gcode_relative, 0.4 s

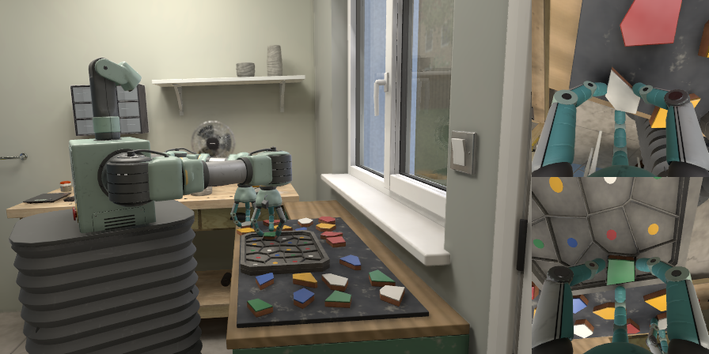R 527 61 57, 0 -1 -100, -41 91 -1, 51, tips 0 -33 147, 29 17 147, -29 16 146. L 541 282 31, 0 0 -100, 47 -88 0, 42, tips 0 29 146, 25 -15 146, -25 -15 146. Base. Camera -81 -1079 456, 46 87 -16, 88 -47 -4

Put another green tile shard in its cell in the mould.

T1 G91 G1 X-15.8 Y-20.6 Z11.6 A0.0 B0.0 C0.0 S50.7
T2 G91 G1 X0.0 Y0.0 Z0.0 A0.0 B0.0 C0.0 S27.4
